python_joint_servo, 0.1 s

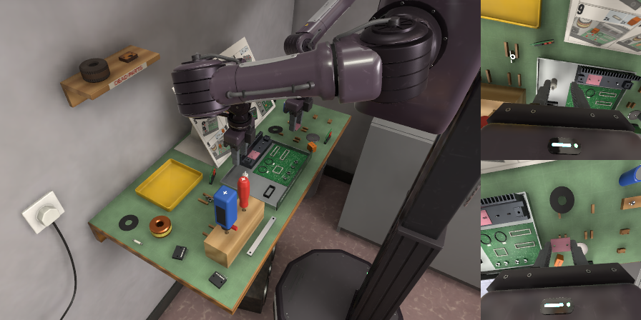R joints 73 46 -113 110 -61 -23 -25, 351 -182 74, 0 -1 -100, -7 -100 1, 38. L joints 77 24 -109 92 -66 -14 -19, 426 77 94, 1 0 -100, 5 -100 0, 40. Torso joints 927. Base. Camera 33 731 804, 37 -62 -69, -86 -51 -1
right.servo_j([1.273, 0.796, -1.966, 1.920, -1.056, -0.406, -0.437])
right.gripper.move(0.038)
left.servo_j([1.338, 0.417, -1.898, 1.614, -1.152, -0.239, -0.335])
left.gripper.move(0.040)
torso.move(0.927)
base.move(0.000, 0.000, 0.000)

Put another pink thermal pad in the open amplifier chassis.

right.servo_j([1.270, 0.665, -1.928, 1.824, -1.097, -0.369, -0.409])
right.gripper.move(0.033)
left.servo_j([1.348, 0.607, -1.912, 1.702, -1.122, -0.248, -0.395])
left.gripper.move(0.052)
